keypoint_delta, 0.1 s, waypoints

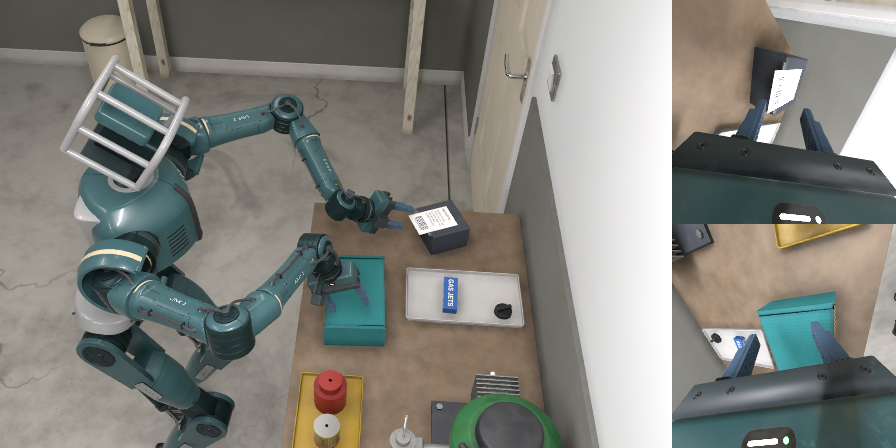R 40 1393 1065, 37 93 -1, -93 37 3, 72. L 191 1426 1380, 82 49 29, 47 -87 16, 49. Base. Camera 1547, 1 73 69, 100 -1 0

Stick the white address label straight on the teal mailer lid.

R500501500 L500503501501501499501500498 B500500500
